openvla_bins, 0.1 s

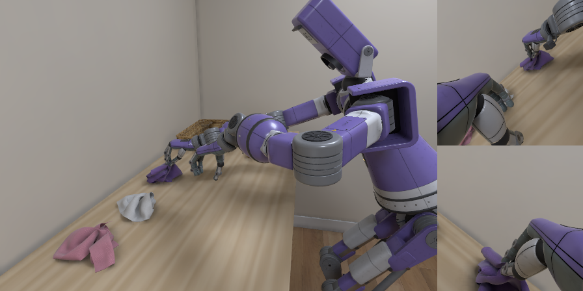R -214 71 1244, -52 79 31, -85 -53 -8, 0, tips 15 37 126, 22 51 126, 5 50 127, -12 47 122. L -35 92 961, -12 91 39, 85 29 -43, 45, tips 15 -17 125, 21 -77 126, 4 -77 125, -13 -77 121. Base. Camera 1333, -3 -95 -30

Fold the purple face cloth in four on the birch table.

131 118 123 127 129 126 0 128 128 128 128 128 128 128 128 128 128 128 128 129 128 127 132 127 127 121 128 128 128 128 128 128 128 128 128 128 128 128 128 128 128
